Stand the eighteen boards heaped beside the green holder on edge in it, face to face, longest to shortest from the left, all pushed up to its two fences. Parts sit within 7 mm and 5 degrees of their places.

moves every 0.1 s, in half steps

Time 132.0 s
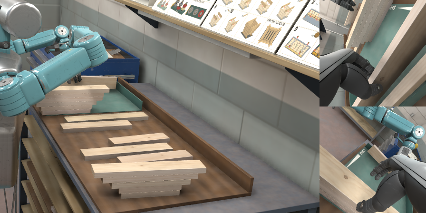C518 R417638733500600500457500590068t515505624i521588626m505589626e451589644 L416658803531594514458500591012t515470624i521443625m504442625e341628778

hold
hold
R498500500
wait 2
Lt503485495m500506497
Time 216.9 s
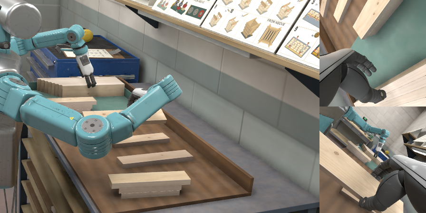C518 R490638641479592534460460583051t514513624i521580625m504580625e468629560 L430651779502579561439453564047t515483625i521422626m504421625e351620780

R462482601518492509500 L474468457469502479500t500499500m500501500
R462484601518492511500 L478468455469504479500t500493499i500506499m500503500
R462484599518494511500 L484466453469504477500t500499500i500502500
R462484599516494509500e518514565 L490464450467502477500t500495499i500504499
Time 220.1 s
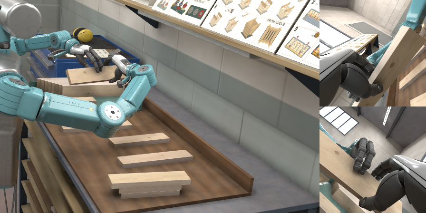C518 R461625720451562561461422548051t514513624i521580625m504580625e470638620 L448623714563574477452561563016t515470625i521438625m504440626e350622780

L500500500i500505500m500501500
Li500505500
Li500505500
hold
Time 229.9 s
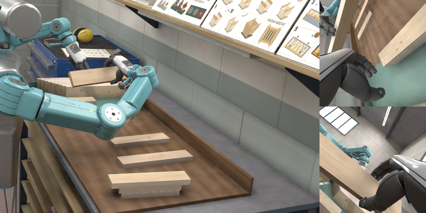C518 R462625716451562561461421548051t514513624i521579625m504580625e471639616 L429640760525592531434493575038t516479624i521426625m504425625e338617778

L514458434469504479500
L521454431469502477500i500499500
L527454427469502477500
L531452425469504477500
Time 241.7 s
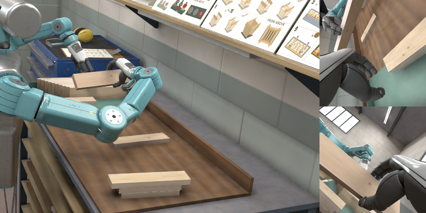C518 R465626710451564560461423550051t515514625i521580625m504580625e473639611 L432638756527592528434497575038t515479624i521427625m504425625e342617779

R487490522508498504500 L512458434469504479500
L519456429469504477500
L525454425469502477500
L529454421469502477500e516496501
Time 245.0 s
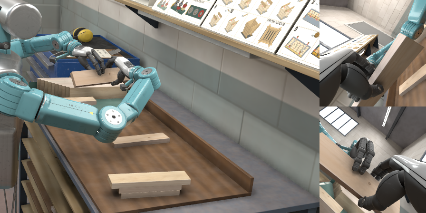C518 R464625712450562561461421548053t516512625i521580626m504581625e472640613 L452623707563574477451561562014t515471624i521442625m504442625e358622779

Rt500499500i500502500m500502500 Lt501482495i499510497m500505498
R506492492t500499500m500502500 L500500500i500511496m500506497
R517482483t500498500i500502500m500503500
R525474475t500492499i500508500m500508500
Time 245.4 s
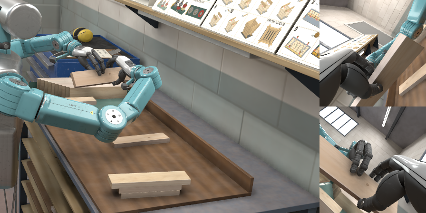C518 R466623710450561561461421548058t516510625i521583626m504583625e473639612 L452623707563574477451561562012t515470624i522443625m504442625e358622779

R527472475 L500500502i499510496
R521476481t499496500i500504500m500504500 L499504514504502502500
R510488490t499500500m500499500 L497512534508504504500
R498500500496500498500m500499500 L496520556514506509500
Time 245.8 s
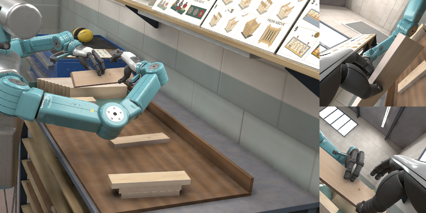C518 R470618706450562561461421548070t515504624i521589626m504589626e474636611 L452624710562576478451559564012t515470624i521443625m504442625e356622779

R486510509492502496500 L493530578520506513500
R467520519486504491500t500501500 L491534592523508515500e470496501
R449528530478508487500e504482496 L488536596523510515500e476496499
R437536538473510483500e504468502 L490536596523510515500e486498501
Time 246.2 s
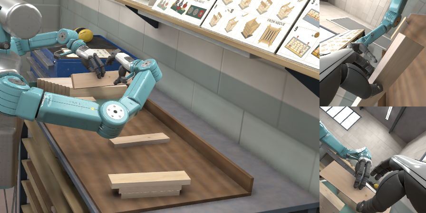C518 R464623710456570556458429557069t515505624i521589626m504589626e474634611 L450632729553584487450543575012t515470624i521443625m504442625e350621780

R430540541471510481500e504460512 L490538596523510515500
R428542543469510479500 L490538598525510515500
R426542543469510479500 L490538598525510517500
R426542545469510481500 L490538598525508517500
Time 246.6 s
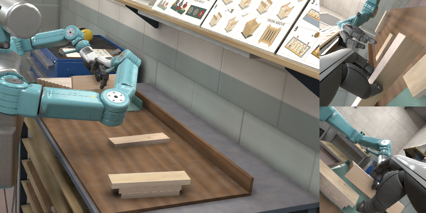C518 R449632718471587540454451574069t515505624i521589626m504589626e474624615 L447640750542591498453524585012t515470624i521443625m504442625e350622780

R426542545469510481500 L492538596525508515500
R426542545469510481500 L493542590523508515500
R426544543469510479500e463436575 L493548578522506513500
R430544543469510479500e451438580 L494552556516504509500e508502500
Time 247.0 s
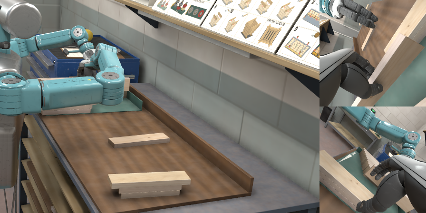C518 R434642727487597520455477586069t515505624i521589626m504589626e469612629 L445650769533594511456505590012t515470624i521443625m504442625e354623779

R432542542469510481500 L497552530510502506500
R443534534475508485500 L500540512
R459524525484506489500 L500520504
R477512513492502494500 L500504502502500500500
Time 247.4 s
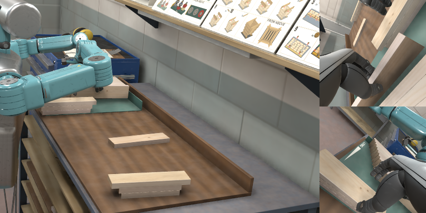C518 R423650734499600501458498591069t515505624i521589626m504589626e457605644 L444658774531594514457500591012t515470624i521443625m504442625e354624779

hold
R498500502 L500498498
R500500502500500500500
R500500500
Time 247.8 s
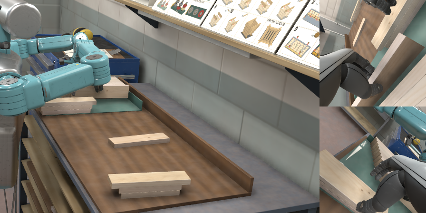C518 R422650735500600500458500591069t515505624i521589626m504589626e456605646 L444658773530594515458500591012t515470624i521443625m504442625e354624779

hold
hold
hold
L500498500
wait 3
R510528504500502500500 L502506500500500498500
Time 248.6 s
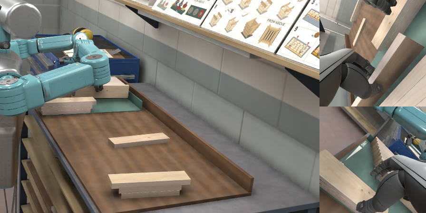C518 R422650735500600500458500591069t515505624i521589626m504589626e456605646 L444658773530594515458500591012t515470624i521443625m504442625e354624779

R518554507 L502512502500498498500
R514556505 L504520506500496498500
R506540502e502514500 L506524506500496496500
R502520502e500502500 L508518506
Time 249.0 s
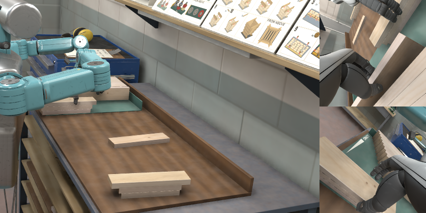C518 R424660736500600500459500591069t515505624i521589626m504589626e457610646 L446662774532593515456501590012t515470624i521443625m504442625e353625779

L510510506
L510506504
L508502502
hold
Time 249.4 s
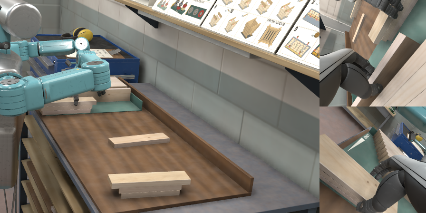C518 R424661736500600500459500591069t515505624i521589626m504589626e457610646 L447663775532593515455501590012t515470624i521443625m504442625e355626779

L504502502
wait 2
Rt500506500i500497500m500495500
R502502500
Ri500496500m500495500
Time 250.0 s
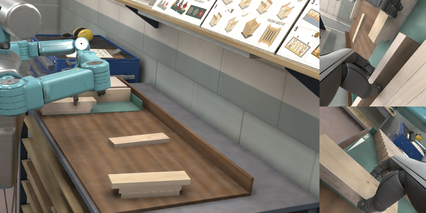C518 R424661736500600500459500591061t515510624i521586626m504584626e457610646 L447663775532593515456501590012t516470624i521443625m504442625e355626779

Rt500505500i500496500m500495500
Rt500504500i500496500m500495500
Rt500504500i500496500m500498500
Rt500499500i500496500m500500499
Rt499500500i500500499m500499499
Rt501515499i499492499m500494499
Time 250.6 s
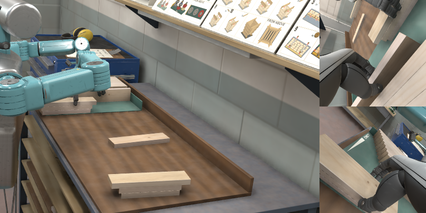C518 R424661736500600500459500591056t515511624i521582626m504582625e457610646 L447663775532593515456501590012t516470624i521443625m504442625e355626779

Rt502530494i499483497m500489498
Rt503540489i499475495m500486497
Rm500486497
Rt503539489i500474495m500484497
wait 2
R500498500 L504498504t500491498i499505498m500503499
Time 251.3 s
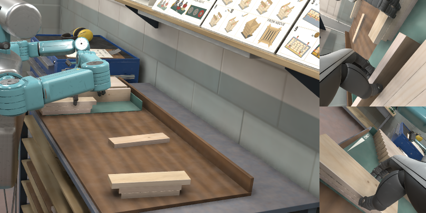C518 R424661736500600500459500591051t515514624i521581625m504581625e457610646 L447663775532593515456501590012t516470624i521443625m504442625e355626779

R502490498 L502496506502498500500t500501500i500501500m500501500
R508464494506500502500 L504494502510496504500i500499500m500499500
R519438487510498506500 L504494498520492509500t499501500i500498500m500498500
R537432473518494513500 L504492492528488513500t499501500i500498500m500497500
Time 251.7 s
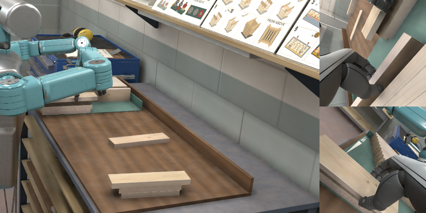C518 R426654735498600503459496591051t515514625i522580625m504581625e459608643 L447662776529593523453493588016t516472625i521442625m504441625e356625779

R551442464525492517500 L504494490531488515500t500502500i500497500m500497500
R562454456531490519500 L506492490531488517500t500508500i500489500m500490500
R564460454531490519500 L506492490531486517500t500513500i500484500m500485500
R564462454531490521500e537554423 L504492490531486517500t500516500i500481500m500483500e536480495
